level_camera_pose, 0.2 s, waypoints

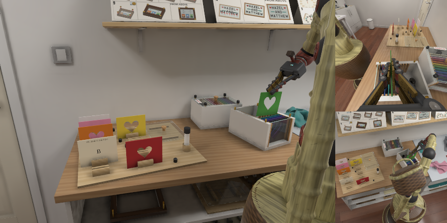R 478 239 990, -72 60 -35, -45 -1 89, 2. Base. Camera 487, 0 32 95, 100 0 0
R619560497428560465455499589002 B500500500

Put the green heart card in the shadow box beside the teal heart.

R620561498429561465455499589000
